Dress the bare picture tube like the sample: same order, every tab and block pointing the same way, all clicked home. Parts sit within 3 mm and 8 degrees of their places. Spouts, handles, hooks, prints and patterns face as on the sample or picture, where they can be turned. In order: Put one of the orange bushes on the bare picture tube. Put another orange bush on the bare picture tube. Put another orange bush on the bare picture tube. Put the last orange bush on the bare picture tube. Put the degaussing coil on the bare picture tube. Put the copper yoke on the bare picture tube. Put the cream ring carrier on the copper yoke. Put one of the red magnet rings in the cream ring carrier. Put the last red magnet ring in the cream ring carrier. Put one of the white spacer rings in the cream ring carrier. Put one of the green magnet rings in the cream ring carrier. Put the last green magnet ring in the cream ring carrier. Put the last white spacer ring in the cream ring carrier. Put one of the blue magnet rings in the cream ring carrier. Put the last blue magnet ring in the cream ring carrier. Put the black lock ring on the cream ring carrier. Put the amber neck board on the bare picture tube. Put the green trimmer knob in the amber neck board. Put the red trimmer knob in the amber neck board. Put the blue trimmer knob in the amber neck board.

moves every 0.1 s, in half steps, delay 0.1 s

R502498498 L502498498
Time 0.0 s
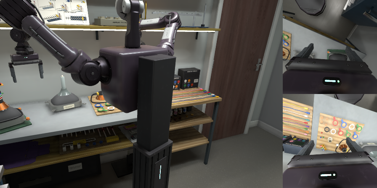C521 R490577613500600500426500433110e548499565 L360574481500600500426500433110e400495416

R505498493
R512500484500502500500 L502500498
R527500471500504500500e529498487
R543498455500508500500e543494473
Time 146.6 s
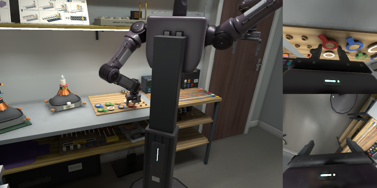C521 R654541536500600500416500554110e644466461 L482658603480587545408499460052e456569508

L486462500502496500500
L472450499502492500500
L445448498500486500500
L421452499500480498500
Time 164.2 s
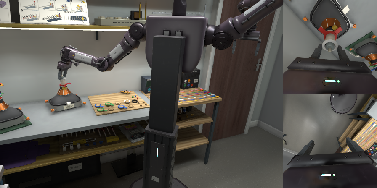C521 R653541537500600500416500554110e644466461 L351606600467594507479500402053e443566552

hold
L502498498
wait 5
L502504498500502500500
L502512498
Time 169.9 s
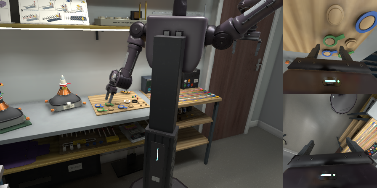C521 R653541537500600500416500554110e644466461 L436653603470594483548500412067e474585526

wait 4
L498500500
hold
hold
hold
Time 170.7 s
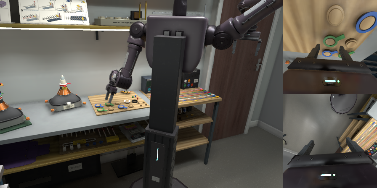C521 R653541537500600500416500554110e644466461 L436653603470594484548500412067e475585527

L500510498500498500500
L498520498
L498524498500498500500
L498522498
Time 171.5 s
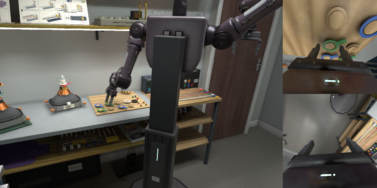C521 R653541537500600500416500554110e644466461 L436658603470594483549500413067e473585528

L500498498500500498460
L500500498500500500460
L498500498500500502460
L498500498500500500460
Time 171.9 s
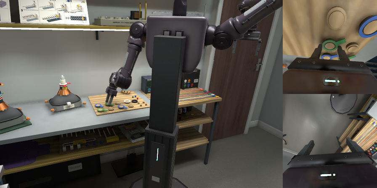C521 R653541537500600500416500554110e644466461 L436658603470594483549500413052e473585528

L500500498500500500490
L500500498500500500490
L500500498502500500490
hold
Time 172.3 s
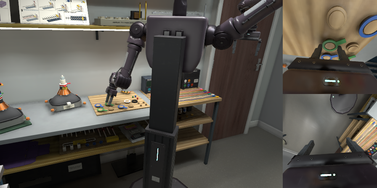C521 R653541537500600500416500554110e644466461 L436658603470594483549500413052e474585528

hold
hold
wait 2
L498490500
L498478500
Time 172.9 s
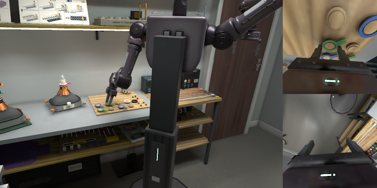C521 R653541537500600500416500554110e644466461 L436657603470594483549500413052e474585527

L490460501500502500500
L478446503500508500500
L455440509500518500500
L433440514498526500500
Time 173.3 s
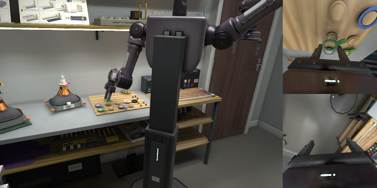C521 R654541536500600500416500554110e644466461 L431647604469594486543500410052e475585527

L421438515498530500500
L420436518500532500500
L418436518500532500500
L418436518500532500500e482498552
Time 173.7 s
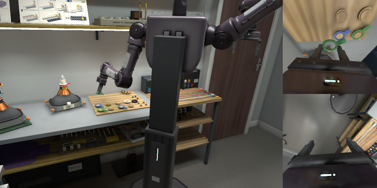C521 R653541537500600500416500554110e644466461 L413633608467594493520500402052e474586535

L418436518500532500500e477494557
L419436516500532500500e474490555
L419436516500532500500e468484556
L420434518500532502500e460476557
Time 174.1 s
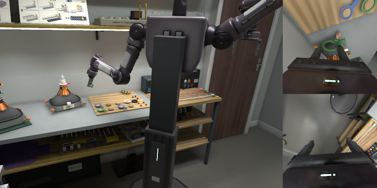C521 R653541537500600500416500554110e644466461 L395619612467594501495500400052e468584548

L420434518500532502500
L422436517500530500500
L423436515502530500500
L425438513502530500500
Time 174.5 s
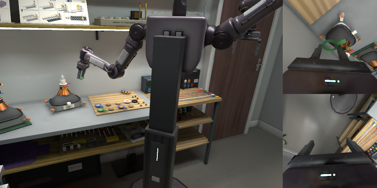C521 R653541537500600500416500554110e644466461 L377605617468594510471500404052e457576559

L428446501500530500500
L432456484500530502500
L439472463500528502500
L445484448500528500500
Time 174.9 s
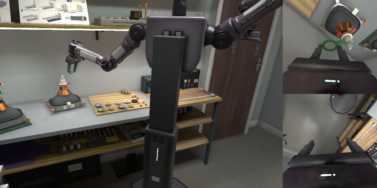C521 R653541537500600500416500554110e644466461 L361596614471594517450500414052e445565562

L453492443500524500500
L461500444500520502500
L472510453500516502500
L482520468500512500500
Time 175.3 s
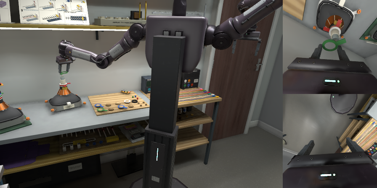C521 R653541536500600500416500554110e644466461 L352596603474594522436500423052e440561557

L492532483
L497540492e497504476
L502536496e500504480
L502522498
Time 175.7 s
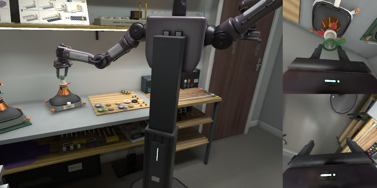C521 R653541537500600500416500554110e644466461 L351604601475594522434500425052e439561553

L502510498
hold
hold
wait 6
L504496498
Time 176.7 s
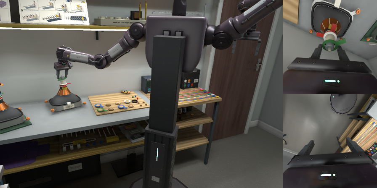C521 R653541537500600500416500554110e644466461 L351606601475594522434500425052e439561552

hold
hold
L502498496
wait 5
L502504498500502502500
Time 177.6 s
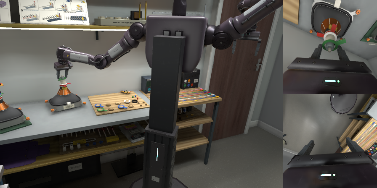C521 R653541537500600500416500554110e644466461 L351606600475594522434500425052e439561552

L502512498
L502518498
L502520498
L502526496
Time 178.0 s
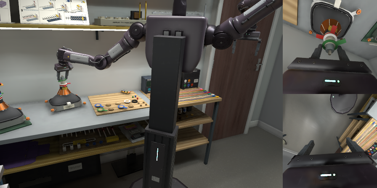C521 R653541537500600500416500554110e644466461 L351610601474594522433500425052e440562551

L502532496
L502526498
L502514498
L502504498
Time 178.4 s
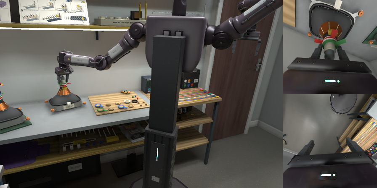C521 R653541537500600500416500554110e644466461 L351616600474594523433500425052e440563549

hold
hold
L502498498500500500510
L502498498500500500509
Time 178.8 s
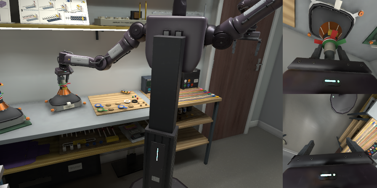C521 R653541537500600500416500554110e644466461 L351616600474594522433500425052e440563549

hold
hold
hold
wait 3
L500488498
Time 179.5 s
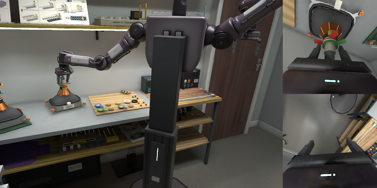C521 R653541537500600500416500554110e644466461 L351616600474594522433500425061e440563549

L502474496
L509456493504500504500
L516442486507500509500
L524434479510500513500
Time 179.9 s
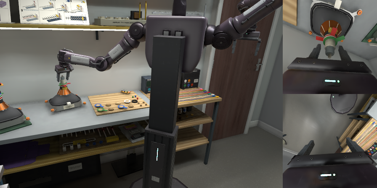C521 R653541537500600500416500554110e644466461 L353607599471592525433499425061e443566549

L530434478512498513505
L541452491509492509500
L551474504505486505500e555536536
L568500512502478502500
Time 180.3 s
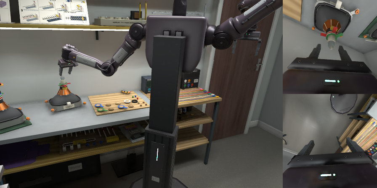C521 R653541536500600501416500554110e644466461 L362597597462588529438499422066e453574554

L584520512502470500500
L588538498500466500500
L584552480500466502500
L579562466502468502500
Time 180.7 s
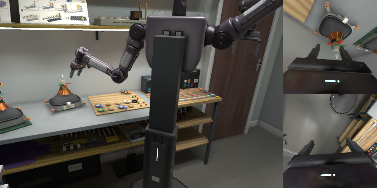C521 R653541537500600500416500554110e644466461 L380605598456588518459499409066e470585544

L574568461502468500500
L572570463500468500500
L572570465500468500500
L572570465502468500500
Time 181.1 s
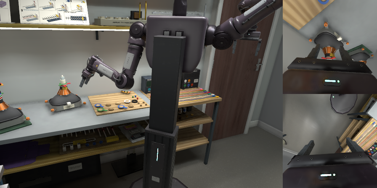C521 R653541536500600500416500554110e644466461 L397620590452587507484499401066e477583518

L572570465502468502500
L572570465500468502500
L572568463500468500500
L568566466500470500500
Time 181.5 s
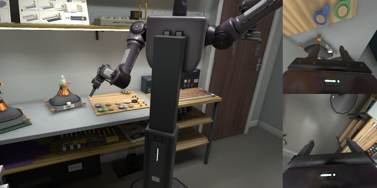C521 R653541536500600500416500554110e644466461 L413635582450587495509500400066e471573501

L563562468500474500500
L550558476500480500500
L536556484500484500500
L519542490
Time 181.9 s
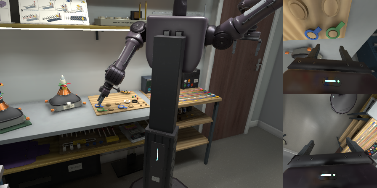C521 R653541536500600500416500554110e644466461 L425649577451586487526500403066e465569501

L507526495500498498500e493500507
L502512498
L500504500
hold
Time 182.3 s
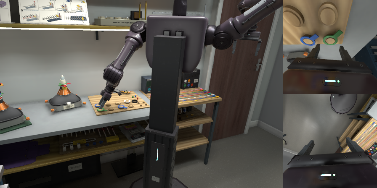C521 R653541536500600500416500554110e644466461 L426653576452586486527499404066e463569502

hold
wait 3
L498502500
L496502500
hold
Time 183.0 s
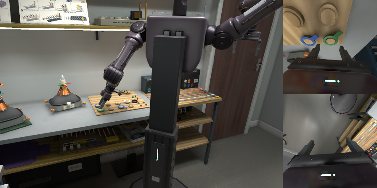C521 R653541536500600500416500554110e644466461 L426653576452587486527499404066e463569502

hold
hold
L500510498
L498518498502502500500
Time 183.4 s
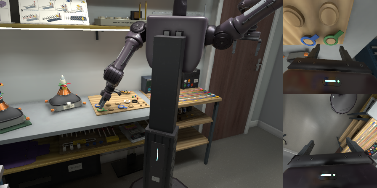C521 R653541536500600500416500554110e644466461 L425654576452587486527499404066e463569502

L498522498
L498520498
L498512498
hold
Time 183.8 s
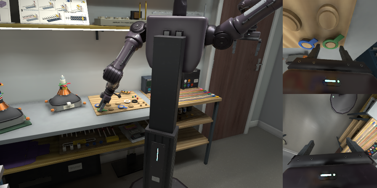C521 R653541536500600500416500554110e644466461 L425658576452587487526500403066e463570503

hold
L500500498500500500460
L500500498500500500460
L500500498500500500460
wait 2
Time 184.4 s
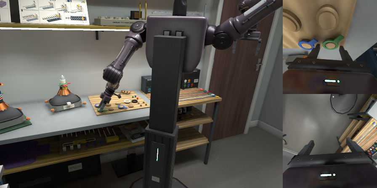C521 R653541536500600500416500554110e644466461 L425658576452587487526500403053e462570503

L500498500500500500460
L500498500500500500490
L500500500500500500490
L500500498500500500490
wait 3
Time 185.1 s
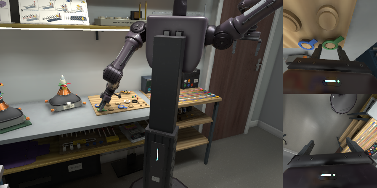C521 R653541536500600500416500554110e644466461 L425658576452587487526500403052e462570503

hold
L498490500
L498478500
L492460501
L482446504500498500500
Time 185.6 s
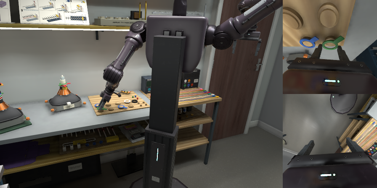C521 R653541537500600500416500554110e644466461 L424653576452587487526500403052e464569501

L463436512500496500500
L444430519500496500500
L434428522500496500500
L432428520500494500500
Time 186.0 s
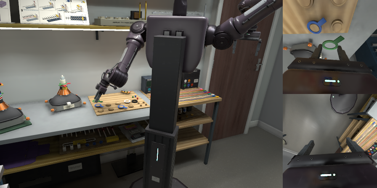C521 R654541536500600500416500554110e644466461 L414638580453587486528500404052e471575505

L432426520500494502500
L432426522498494502500
L430426522498494500500
L430426522500494500500
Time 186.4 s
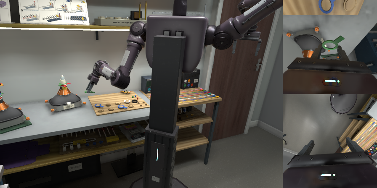C521 R653541536500600500416500554110e644466461 L398621585453587483533499406052e470581517

L432426522500494502500
L432426520500494502500
L434428520500494500500
L436432520500496500500
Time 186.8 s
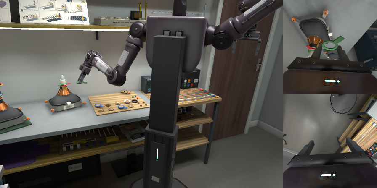C521 R653541537500600500416500554110e644466461 L383605590454587481537500407052e462580531

L434444520500496502500
L430456520500494502500
L426470519
L424482519500496500500
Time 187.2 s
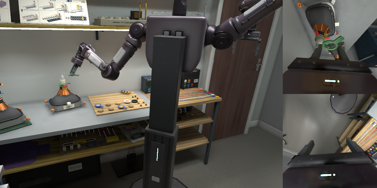C521 R653541537500600500416500554110e644466461 L367595595455587479541499409052e450573542

L428494519502496500500
L435500516502496502500
L451510512
L469522508500498502500
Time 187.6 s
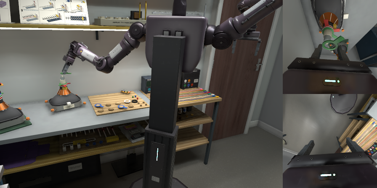C521 R653541537500600500416500554110e644466461 L353596599455587478544500410052e442565550

L486534502
L496540498
L502534498
L502524496
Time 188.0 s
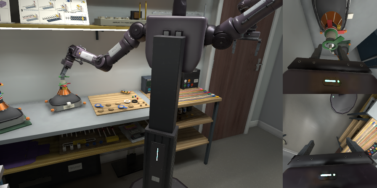C521 R653541537500600500416500554110e644466461 L351604600455586478544500410052e442565551

L502512496
hold
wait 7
L502496496
hold
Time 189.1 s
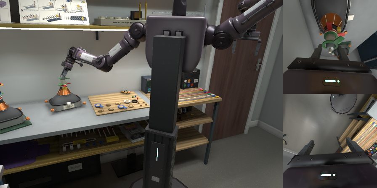C521 R653541537500600500416500554110e644466461 L351606599455587478544500410052e442565550

hold
hold
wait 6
L504504498
L504510498502500498500
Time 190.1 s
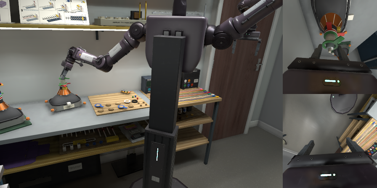C521 R653541537500600500416500554110e644466461 L351606599455587478544500410052e442565550

L504516498
L502518498
L502526498
L502538498e498498500
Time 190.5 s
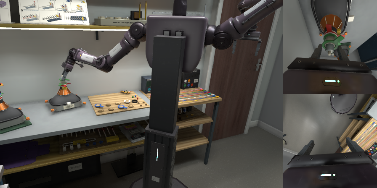C521 R654541536500600501416500554110e644466461 L351608599454586478544501410052e442565550

L502542496
L502540496
hold
hold
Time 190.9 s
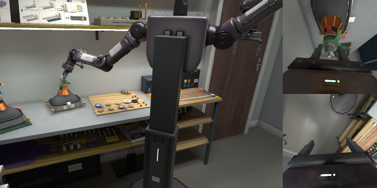C521 R654542536500600501416499554110e645466461 L351609599453586479544502410052e442564550

hold
L502530496
L502518496
L502500496
L502480496
L502468498
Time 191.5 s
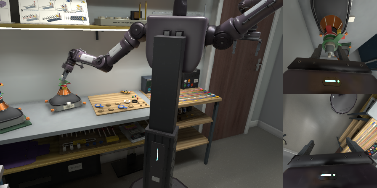C521 R653541537500600500416500555110e644466461 L351609599456587478544500410052e442565550

L504468498
L504480496
hold
hold
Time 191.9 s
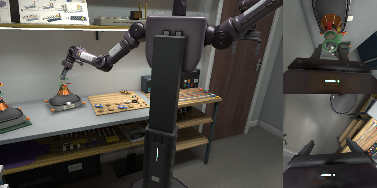C521 R653541536500600500416500555110e644466461 L352604599456587479544500410052e442565550

hold
hold
hold
hold
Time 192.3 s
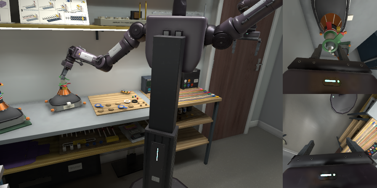C521 R653541537500600500416500554110e644466461 L351604599456587478544500410052e442565550

hold
hold
hold
hold
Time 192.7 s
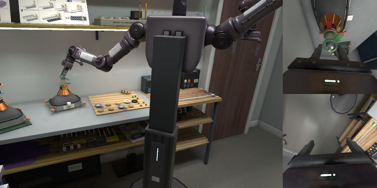C521 R653541537500600500416500554110e644466461 L351604599456587478544500410052e442565550

hold
hold
hold
L502498498502500496500
L502500498503500494500
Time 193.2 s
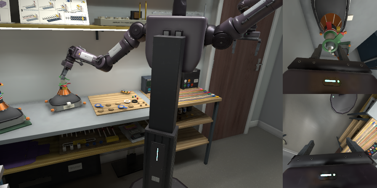C521 R653541537500600500416500554110e644466461 L351604599456587478544500410052e442564551

L500500498507500489500
L500500498508498483500
L500500498508498481500
L500500496510500481500
